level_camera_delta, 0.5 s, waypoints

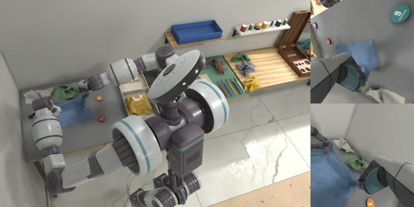R -324 1429 1147, -2 100 0, -68 -1 74, 0, tips 21 53 152, 31 65 156, 6 55 152. L -536 1435 1052, -48 48 73, -70 -71 1, 0, tips 18 -51 153, 30 -61 154, 6 -59 153. Base. Camera 1531, 8 78 61, 99 -10 0

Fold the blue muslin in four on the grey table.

R520521453511500510500t504527487i498475489m501496498 L514520452495497495500t507468485i498522490m501508495 B500500500
